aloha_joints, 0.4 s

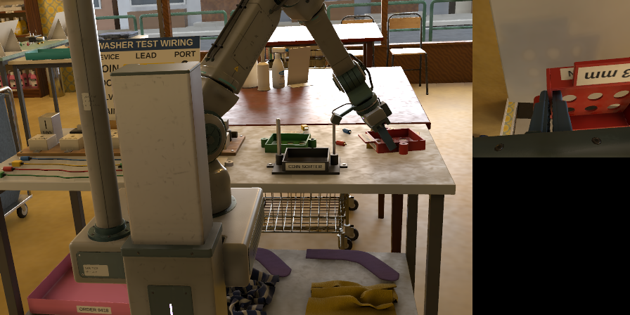R joints 44 36 3 105 -55 24 85, 460 -446 85, 10 -49 -86, 98 20 0, 3. Torso joints 549. Camera -1064 -281 560, 94 16 -31, 15 -99 -6
[0.770, 0.627, 0.057, 1.828, -0.967, 0.419, 1.487, 0.03, 0.549]

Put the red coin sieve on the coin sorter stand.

[1.186, 0.455, 0.486, 1.901, -0.730, 0.385, 0.725, 0.00, 0.549]
